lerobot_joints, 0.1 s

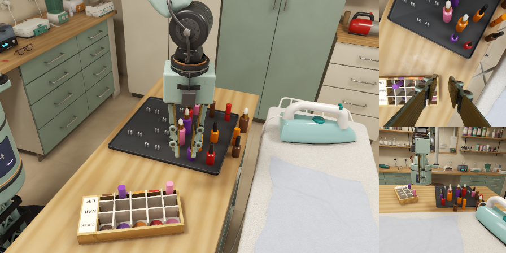R joints -6 35 106 -1 39 -101, 763 76 176, 0 -1 -100, 95 31 0, 33. Torso joints 148. Camera 956 -569 729, -22 78 -58, 95 30 4
{"j1.pos": -6.2, "j2.pos": 34.9, "j3.pos": 106.4, "j4.pos": -0.7, "j5.pos": 38.9, "j6.pos": -101.3, "grip.pos": 19, "t1.pos": 148.4}

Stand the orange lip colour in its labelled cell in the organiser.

{"j1.pos": -9.5, "j2.pos": 36.2, "j3.pos": 102.5, "j4.pos": 0.2, "j5.pos": 41.6, "j6.pos": -91.7, "grip.pos": 18, "t1.pos": 148.3}
